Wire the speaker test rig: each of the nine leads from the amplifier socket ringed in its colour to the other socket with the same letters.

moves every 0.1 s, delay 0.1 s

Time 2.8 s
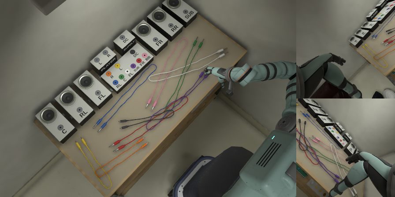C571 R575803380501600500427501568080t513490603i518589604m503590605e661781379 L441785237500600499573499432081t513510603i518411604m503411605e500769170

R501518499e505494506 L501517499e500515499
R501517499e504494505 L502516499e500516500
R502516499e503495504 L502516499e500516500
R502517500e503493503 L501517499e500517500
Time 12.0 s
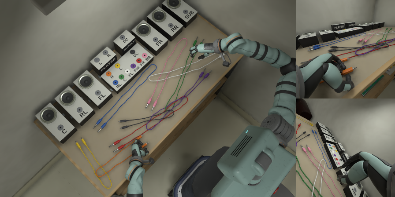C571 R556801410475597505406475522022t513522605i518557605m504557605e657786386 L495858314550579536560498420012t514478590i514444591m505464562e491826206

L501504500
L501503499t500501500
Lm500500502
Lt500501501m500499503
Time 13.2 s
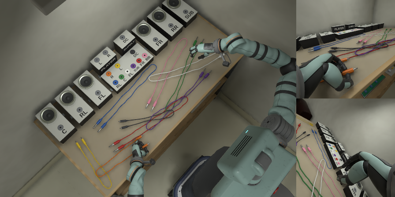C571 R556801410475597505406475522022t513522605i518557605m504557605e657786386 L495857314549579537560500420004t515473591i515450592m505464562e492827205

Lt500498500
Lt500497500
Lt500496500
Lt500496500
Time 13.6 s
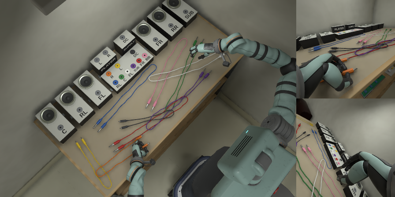C571 R556801410475597506406475522022t513522605i518557605m504557605e657786386 L495857314549579537560500420002t515471591i515448592m505464563e492827205

Lt500501499i500501499
Lt500495496i501508496m500500498
Lt501491494i502511494m500500497
hold
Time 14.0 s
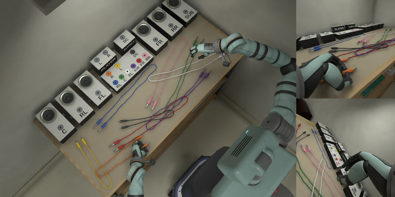C571 R556801410475597505406475522022t513522605i518557605m504557605e657786386 L495857314549579537560500420000t515469590i515450591m505464562e492827205

Li502509496m500500497
Lm500500497
hold
Lm500500497
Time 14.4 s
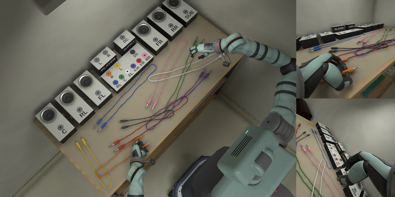C571 R556801410475597505406475522022t513522605i518557605m504557605e657786386 L495857314549579537560500420000t515469590i517450592m505463558e492827205

hold
hold
L501497499i500509495m500500498
L501494499
L501490499
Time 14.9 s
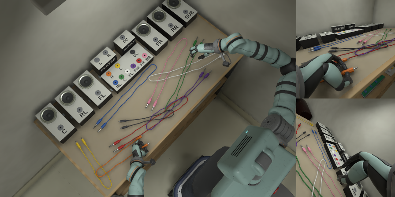C571 R556801410475597505406475522022t513522605i518557605m504557605e657786386 L495857314549579537560500420000t515469590i516450592m505463555e492827205

L501485499500500501500m500499498
L501480501499501502500
L501477504497503503500
L500477509495505507500
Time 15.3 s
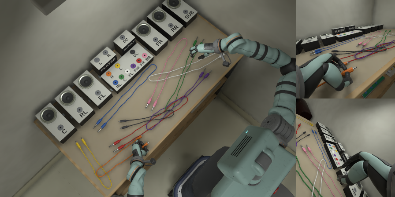C571 R556801410475597506406475522022t513522605i518557605m504557605e657786386 L495851314548580537560501420000t515469590i515450591m505463553e489824205

L501478514494507510500
L501478516493508512500
L501478517492509513500
L501479517492510514500
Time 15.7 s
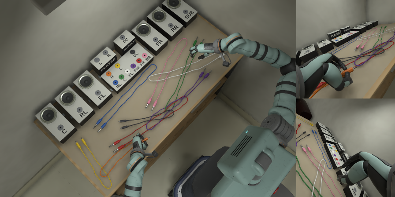C571 R556801410475597506406475522022t513522605i518557605m504557605e657786386 L495842320539589524552501414001t515469590i515450591m505462553e482817216

L501480517493510514500
L501481517494510514500
L501484517494510515500
L501487517495509515500
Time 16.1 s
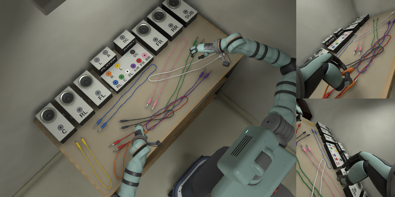C571 R556801410475597506406475522022t513522605i518557605m504557605e657786386 L495835327521597509538500407001t515469590i515450591m505462553e476808231

L502490517496509515500
L502493517496510515500
L501494516496510516500
L501494516497509516500
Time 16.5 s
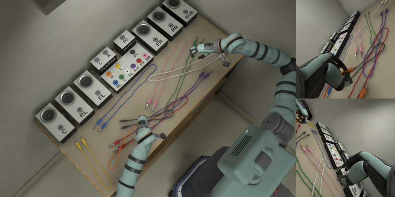C571 R556801410475597506406475522022t513522605i518557605m504557605e657786386 L494831335499600500524500403001t515469590i515450591m505462553e475803244

L502494516498509515500
L502495516499510516500
L502495515499510516500
L501495515500509516500
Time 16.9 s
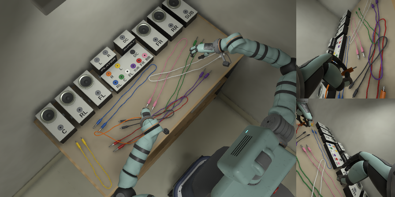C571 R556801410475597505406475522022t513522605i518557605m504557605e657786386 L494829343474597498509500400001t515469590i515450591m505462553e477800254

L501495515501510516500
L501495515501510516500
L501495514501509515500
L501496513502509514500
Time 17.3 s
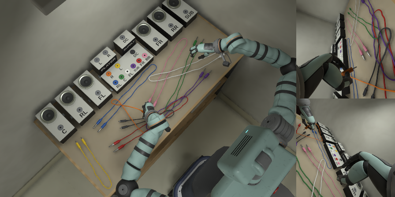C571 R556801410475597505406475522022t513522605i518557605m504557605e657786386 L493827350452588503494500400001t515469590i515450591m505462553e479799261

L501496512502508513500
L501496508502506510500
L501497504502504506500
L500498501
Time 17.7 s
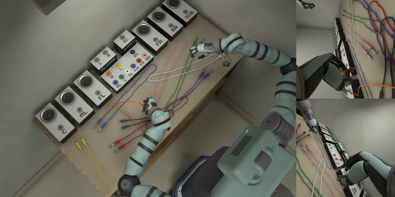C571 R556801410475597505406475522022t513522605i518557605m504557605e657786386 L493826356437577511482500402001t515469590i515450591m505462553e481799264

hold
hold
hold
B502500500
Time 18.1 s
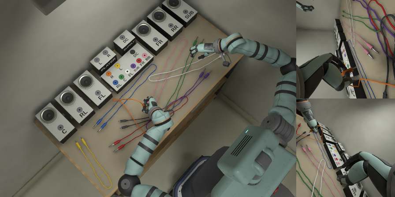C571 R556801410475597505406475522022t513522605i518557605m504557605e657786386 L493826357435575513481500402001t515469590i515450591m505462553e481799264

B509501500
B522502500
B535504500
B545505500
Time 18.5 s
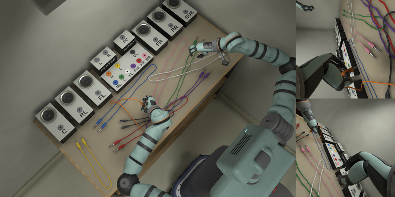C571 R554800412475597506406474522022t513522605i518557605m504557605e653786389 L491824359435575513481501402001t515469590i515450591m505462553e478799267

B550505500
B551505500
B547505500
B540504500
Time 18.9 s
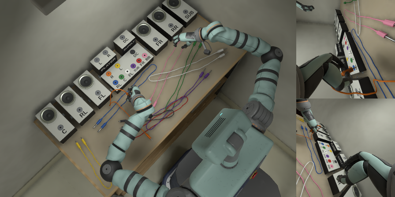C571 R535801426476597505406475522022t513522605i518557605m504557605e636786402 L472826373436576513481500402001t515469590i515450591m505462553e461799280

B529503500
B516501500
hold
hold
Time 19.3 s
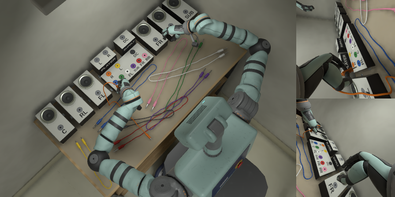C571 R524801434476597505406475522022t513522605i518557605m504557605e626785410 L461826381436576513481500402001t515469590i515450591m505462553e450799288

hold
hold
hold
hold
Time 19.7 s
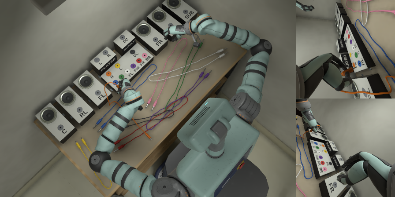C571 R526800433475597506406475522022t513522605i518557605m504557605e626786410 L463825380435575513481501402001t515469590i515450591m505462553e450799288

hold
hold
hold
hold
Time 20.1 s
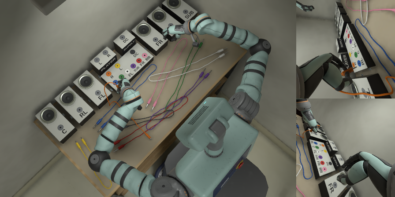C571 R525801434475597505406475522022t513522605i518557605m504557605e626786410 L462826381435575513481501402001t515469590i515450591m505462553e450799288

L499499500
L498500503500501501500
L495500507501501502500
L491502514501502504500
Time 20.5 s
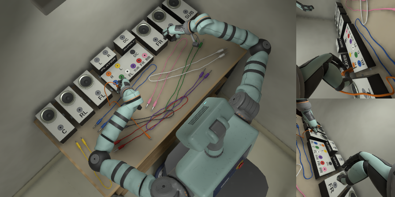C571 R525801434475597505406475522022t513522605i518557605m504557605e626786410 L462826381435575513480500402001t515469590i515450591m505462553e450799289

L487504522501504506500
L484505527502504507500t501490495i502510494
L483506529502504507500t502488493i503512492
L482506529502505508500t502485491i503514491
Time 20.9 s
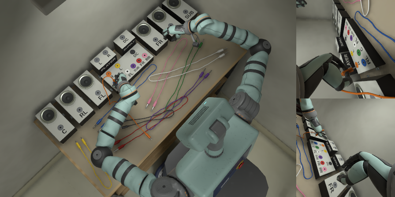C571 R525801434475597506406475522022t513522605i518557605m504557605e626786410 L456828391430569517476500403001t515469590i515450591m505462553e453799293

L482506529503505508500t502483490i504516490
L485507526503505507500t502481488i504518488
L488508520502504506500t503480486i505519486
L491509513502502504500
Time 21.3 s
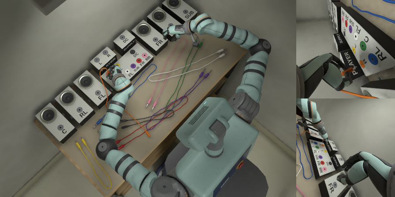C571 R525801434475597505406475522022t513522605i518557605m504557605e626786410 L448831404424561524470500405000t515469590i515450592m505462553e458799300

L496510507t503479486i505520485
L499508502501501501500t503480487i505519486
L500505499t502484491i503516490m500499499
Lt501488493i502512493
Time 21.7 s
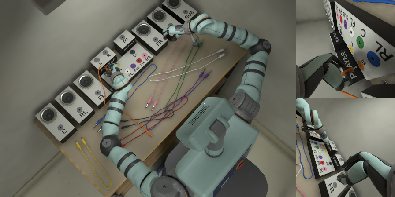C571 R525801434475597505406475522022t513522605i518557605m504557605e626786410 L445836409422557526468500405000t515469591i515450592m505462553e461800303

L500499498t501490494i502511494
hold
Lt501490495
hold
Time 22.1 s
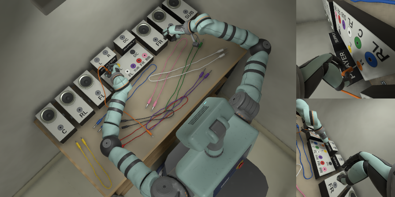C571 R525801434475597505406475522022t513522605i518557605m504557605e626786410 L445837409422557527468500405001t515469590i515450592m505461552e461801303

hold
hold
hold
L501500499500500505500
L501501500501500511500
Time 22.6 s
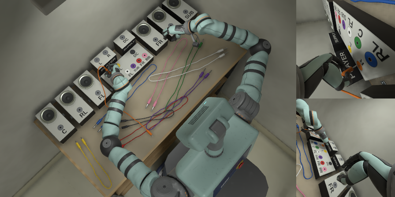C571 R525801434475597505406475522022t513522605i518557605m504557605e626786410 L445837409422557527468500405001t515469591i515450592m505461552e461801303

L502502500501500513500
L502502500500500512500
L500501499500500507500
hold
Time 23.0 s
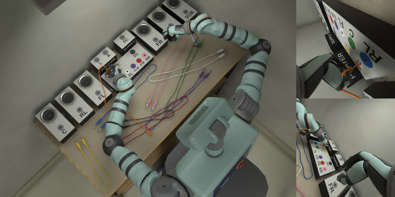C571 R525801434475597505406475522022t513522605i518557605m504557605e626786410 L446838409414543527468495405001t515469591i515450592m505461552e463804304

hold
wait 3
L500499499
L499502499
L500503499e502499503
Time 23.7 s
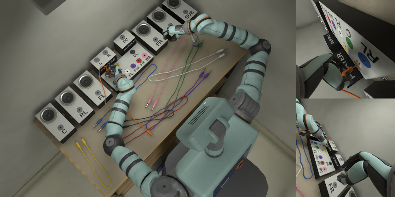C571 R525801434475597505406475522022t513522605i518557605m504557605e626786410 L445838410413541527468494405001t515469591i515450592m505461552e464804304

Le502498503
hold
Lm500501501
Li502510494
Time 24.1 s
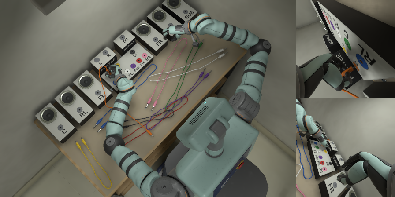C571 R525801434475597505406475522022t513522605i518557605m504557605e626786410 L445839410413541527468494405001t515469591i515450592m505461552e464804305

Lt502488493i503512493
Lt502485491i503514491
Lt503483489i504516489
Lt503481488i504518488
L500499498t504477483i505522483
L501501498t506472477i507525477
L502503498t506472476i507526476
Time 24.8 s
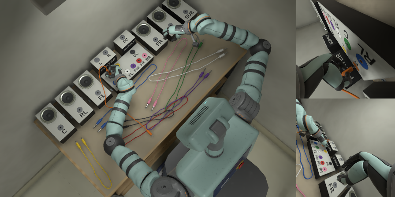C571 R525801434475597505406475522022t513522605i518557605m504557605e626786410 L445839410413542527468494405000t515469591i515450592m505462553e464804305

L502506498
L502509499t506472475
L502509499
L501510499500500500500
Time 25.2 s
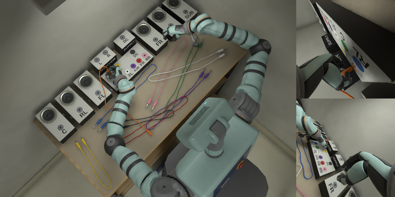C571 R525801433475597506406475522022t513522605i518557605m504557605e626786410 L446841409413541527468494405000t514468590i515450592m505462553e465805305

hold
hold
hold
hold
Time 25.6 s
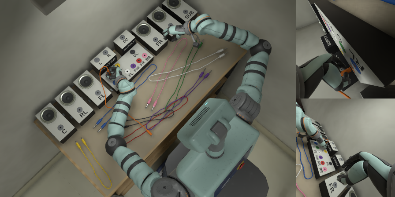C571 R525801433475597506406475522022t513522605i518557605m504557605e626786410 L446842409413540527468495405000t511467590i515450592m505462553e465806305

hold
L501504499t506480486i505520486
L501502499500500500500t501495498i501506498
L500500499t500501500i500499500
L500498499500500501500t500501500
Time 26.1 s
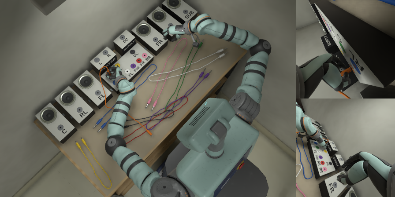C571 R525801434475597505406475522022t513522605i518557605m504557605e626786410 L446842409413541527468495405000t511468590i515450592m505462553e465806305

Lt501501500i500498500
Lt501501500i500497500
L500495499t501506500i499494500m500501502
L500492499t502506500i499496500m500500505
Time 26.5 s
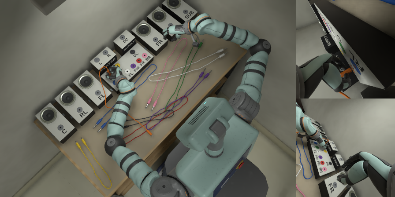C571 R525801434475597505406475522022t513522605i518557605m504557605e626786410 L446842409413540527468495405003t511471590i515448592m505462553e465806304

L499489499500500499500t503506500i500499500m500500506
L499488499t502502500m500500505
L500489499m500500505
L500491499
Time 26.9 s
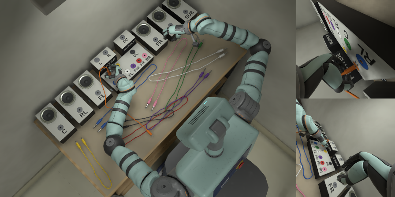C571 R525801434475597505406475522022t513522605i518557605m504557605e626786410 L445839410413541527468495405011t514477590i515445592m505463558e464804304

L500495499499500500500m500500503
hold
hold
hold
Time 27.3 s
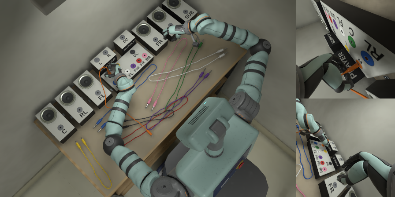C571 R525801434475597505406475522022t513522605i518557605m504557605e626786410 L445837410413541527468494405010t514476590i515445592m505463562e463803305

Lt501495500i501506499
hold
hold
Lt500498500i500505500
Lt500499500i500504500
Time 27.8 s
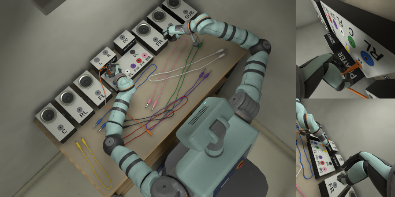C571 R525801434475597505406475522022t513522605i518557605m504557605e626786410 L445837410413541527468494405003t515472590i516451591m505463562e463803305

Lt500499500i500504500
Lt500497500i501505500
Lt500496500i500499500
Lt500498499i500502499
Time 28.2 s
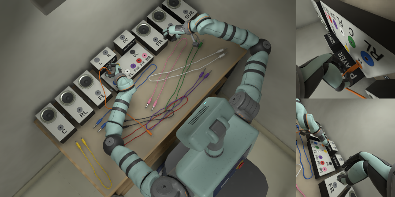C571 R525801434475597505406475522022t513522605i518557605m504557605e626786410 L445837410413541527468494405000t515471591i516454592m505463562e463803305

Lt501493496i501507495m500500498
Lt501491495i502511494m500500497
Lt501494497i502507496
Lt500496498i501505498m500500497
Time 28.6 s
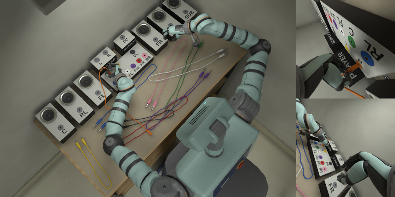C571 R525801434475597505406475522022t513522605i518557605m504557605e626786410 L445837410413541527468494405000t515469590i516455591m505463560e463803305

Li501506497
Lt500494497m500500497
Lt500493497i501508496
Lt501492496i502509495m500500497
L500500498t502486492i503514491
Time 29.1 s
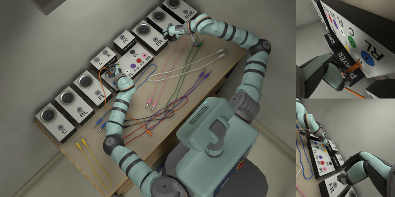C571 R525801434475597505406475522022t513522605i518557605m504557605e626786410 L445837410413541527468494405000t515469590i516455592m505463557e463803305

L499502499t503481487i505518486m500500498
L499505500t503479485i505520484m500499498
L499508499t503478485i505520483
L499511499
